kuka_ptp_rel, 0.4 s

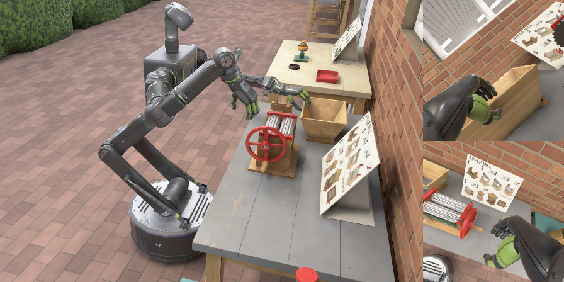R joints 92 69 -51 93 -88 104 -143, 441 -373 338, -20 28 -94, 97 -9 -24, 50, tips 15 14 124, 21 80 125, 4 80 125, -13 80 122, -28 82 109. L joints 42 45 -44 97 12 -31 44, 650 212 128, 65 -13 -75, -72 22 -66, 30, tips 15 -24 125, 21 -69 125, 4 -69 125, -12 -67 122, -28 -75 110. Torso joints 315. Base. Camera 669 -1642 925, -23 84 -49, 96 27 2

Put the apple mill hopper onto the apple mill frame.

R: GRIP(50.5)
L: PTP_REL {A1 -1.62, A2 -2.37, A3 0.36, A4 -4.02, A5 -2.47, A6 3.26, A7 -0.13}
L: GRIP(15.7)
L: SET_thumb({thumb_x 0.1, thumb_y -5.6, thumb_z 0.1})
L: SET_index({index_x 0.0, index_y 6.0, index_z 0.1})
L: SET_middle({middle_x 0.0, middle_y 6.1, middle_z 0.1})
L: SET_ring({ring_x 0.0, ring_y 7.3, ring_z 0.1})
L: SET_little({little_x -0.1, little_y 4.4, little_z 0.0})
